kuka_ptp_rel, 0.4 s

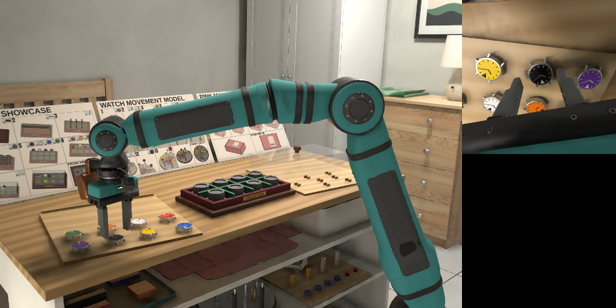R joints -26 17 86 0 77 41, 746 335 45, 0 0 -100, 26 97 0, 53. Base. Camera 47 1175 485, 42 -88 -23, -90 -43 1

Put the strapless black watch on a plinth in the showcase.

PTP_REL {A1 0.02, A2 0.33, A3 1.20, A4 0.08, A5 -1.40, A6 -0.43}
